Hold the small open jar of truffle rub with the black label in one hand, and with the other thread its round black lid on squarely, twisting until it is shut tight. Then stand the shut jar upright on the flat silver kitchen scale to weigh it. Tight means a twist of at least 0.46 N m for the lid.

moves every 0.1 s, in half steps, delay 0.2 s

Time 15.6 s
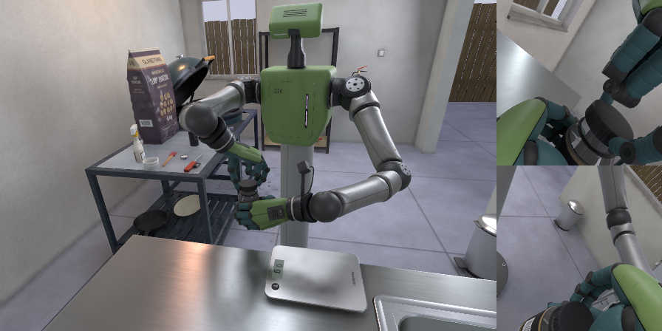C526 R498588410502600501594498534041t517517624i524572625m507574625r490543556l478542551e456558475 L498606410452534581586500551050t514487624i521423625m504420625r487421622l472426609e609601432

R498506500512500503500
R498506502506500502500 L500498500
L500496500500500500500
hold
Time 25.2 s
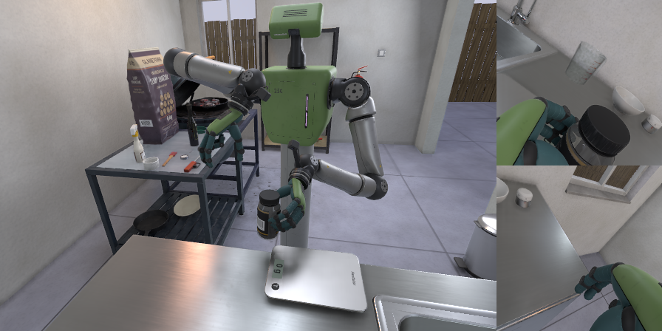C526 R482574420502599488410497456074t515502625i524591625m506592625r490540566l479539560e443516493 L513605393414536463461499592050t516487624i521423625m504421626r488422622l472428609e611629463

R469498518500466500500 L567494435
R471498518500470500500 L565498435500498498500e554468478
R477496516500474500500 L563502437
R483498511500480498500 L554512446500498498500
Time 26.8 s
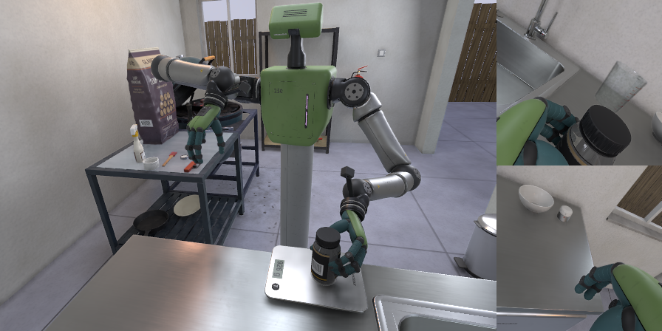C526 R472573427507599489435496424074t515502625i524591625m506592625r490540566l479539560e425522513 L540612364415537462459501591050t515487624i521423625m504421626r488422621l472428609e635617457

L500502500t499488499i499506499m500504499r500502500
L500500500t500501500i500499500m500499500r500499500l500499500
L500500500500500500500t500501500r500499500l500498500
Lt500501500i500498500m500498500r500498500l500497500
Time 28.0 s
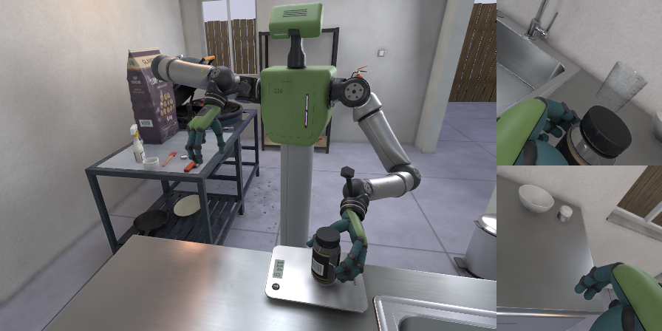C526 R472573427507599489435496424074t515502625i524591625m506592625r490540566l479539560e425522513 L541612364415537462459501591087t515504624i521403626m504401626r488401622l473407608e635617457

L535494515
L546492520
L552486524
L556482526
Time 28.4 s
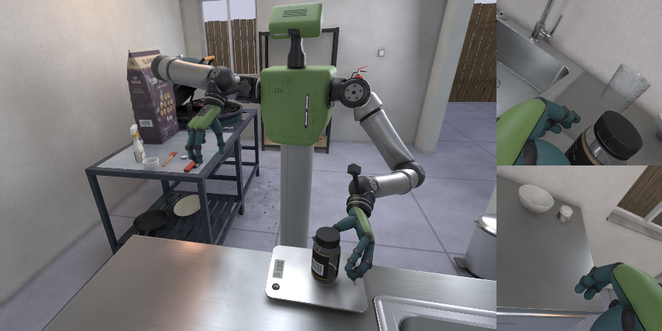C526 R472573427507599489435496424074t515502625i524591625m506592625r490540566l479539560e425522513 L547611367415537462459501591096t515509624i521399626m504397626r488397622l472399604e639616459

L558474525e564460521
L554468524e562454519
L546468520e551458516
L535470517e541464513
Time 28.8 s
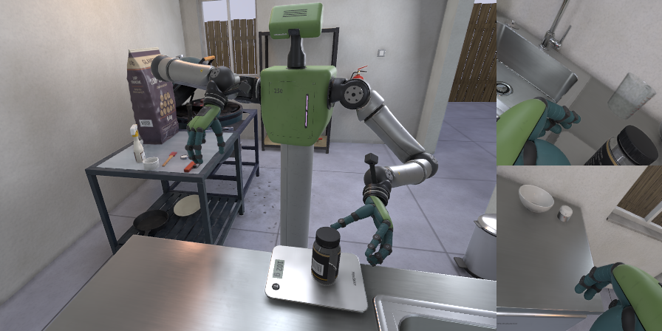C526 R472573427507599489435496424074t515502625i524591625m506592625r490540566l479539560e425522513 L557608372415537462459501591096t515509624i521399626m504397626r488397622l472399604e652610465

L527476512e531472510
L519484507e521480506
L508490503e510488503
Le504496500
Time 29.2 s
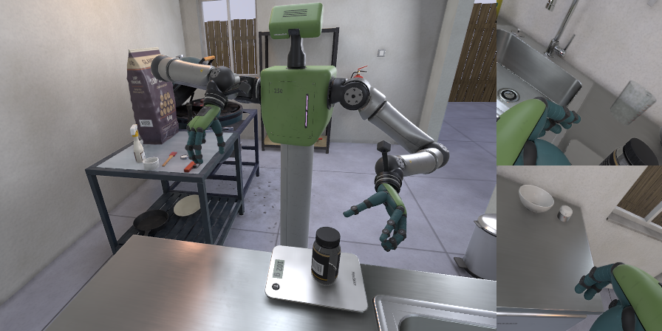C526 R472573427507599489435496424074t515502625i524591625m506592625r490540566l479539560e425522513 L566601376415537462459501591096t515509624i521399626m504397626r488397622l472399604e662602468

L500500500
hold
hold
hold
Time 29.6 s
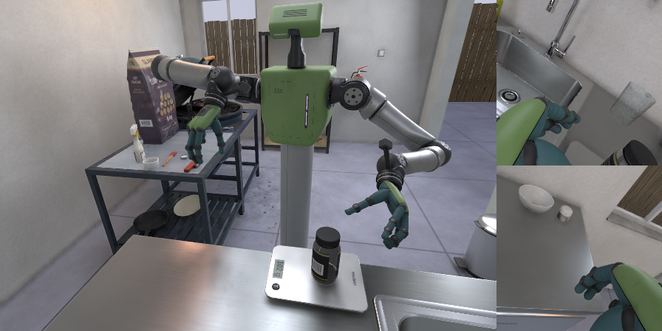C526 R472573427507599489435496424074t515502625i524591625m506592625r490540566l479539560e425522513 L567600376415537462460501591096t515509624i521399626m504397626r488397622l472399604e663600468

hold
hold
hold
hold
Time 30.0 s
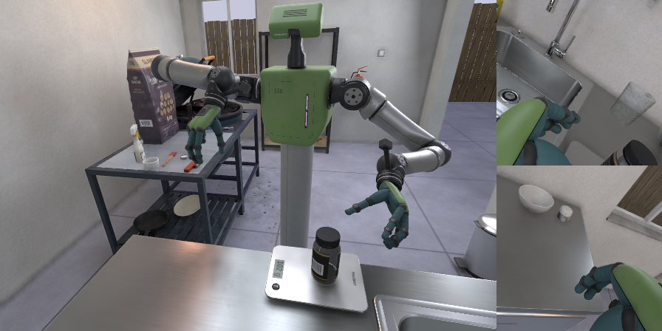C526 R472573427507599489435496424074t515502625i524591625m506592625r490540566l479539560e425522513 L567600376415537462460501591096t515509624i521399626m504397626r488397622l472399604e663600468

hold
hold
hold
hold
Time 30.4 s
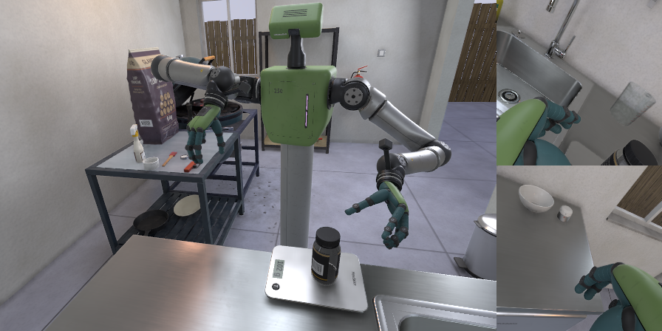C526 R472573427507599489435496424074t515502625i524591625m506592625r490540566l479539560e425522513 L567600376415537462460501591096t515509624i521399626m504397626r488397622l472399604e663600468

done
